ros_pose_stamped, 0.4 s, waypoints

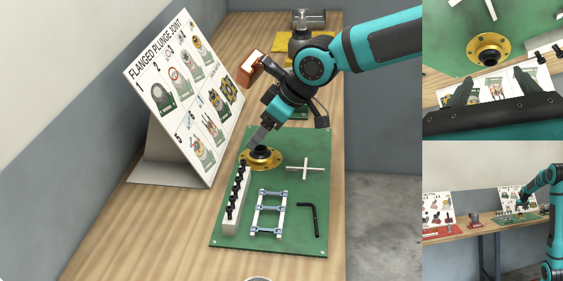R 692 -254 872, 53 -19 -83, 34 94 0, 82. Camera 654 687 1427, 13 -85 -51, -99 -11 -8
pose: {position: {x: 0.6923, y: -0.2538, z: 0.8718}, orientation: {x: 0.164, y: 0.941, z: -0.050, w: 0.291}}
gripper: {position: 0.0819}

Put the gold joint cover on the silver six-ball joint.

pose: {position: {x: 0.6928, y: -0.2543, z: 0.8253}, orientation: {x: 0.164, y: 0.941, z: -0.049, w: 0.291}}
